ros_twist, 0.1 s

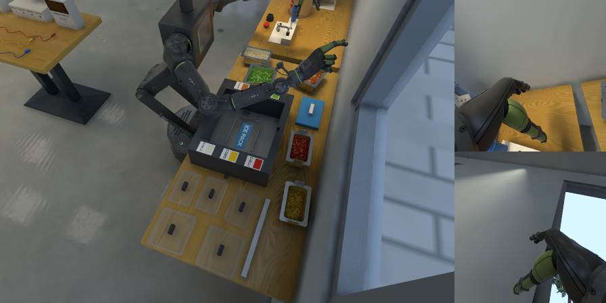R 714 -216 440, 87 49 -9, 7 6 100, 96, tips 15 -12 123, 24 105 124, 6 106 125, -10 40 66, -22 39 60. L 562 406 258, 27 -2 -96, -88 -42 -24, 96, tips 15 12 123, 21 -106 124, 4 -106 125, -13 -107 122, -28 -104 102. Base. Camera 588 -1110 1065, -17 51 -84, 95 31 -1

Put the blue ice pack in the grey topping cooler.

right_twist: {linear: {x: 0.155, y: 0.232, z: -0.185}, angular: {x: 0.47, y: 1.49, z: 0.10}}
right_gripper: {position: 0.096}
right_thumb: {thumb_x: 0.000, thumb_y: 0.000, thumb_z: 0.000}
right_index: {index_x: 0.000, index_y: 0.000, index_z: 0.000}
right_middle: {middle_x: 0.000, middle_y: 0.000, middle_z: 0.000}
right_ring: {ring_x: 0.000, ring_y: 0.000, ring_z: 0.000}
right_little: {little_x: 0.000, little_y: 0.000, little_z: 0.000}
left_twist: {linear: {x: 0.000, y: 0.000, z: 0.000}, angular: {x: 0.00, y: 0.00, z: 0.00}}
left_gripper: {position: 0.096}
left_thumb: {thumb_x: 0.000, thumb_y: 0.000, thumb_z: 0.000}
left_index: {index_x: 0.000, index_y: 0.000, index_z: 0.000}
left_middle: {middle_x: 0.000, middle_y: 0.000, middle_z: 0.000}
left_ring: {ring_x: 0.000, ring_y: 0.000, ring_z: 0.000}
left_little: {little_x: 0.000, little_y: 0.000, little_z: 0.000}
cmd_vel: {linear: {x: 0.000, y: 0.000}, angular: {z: 0.00}}
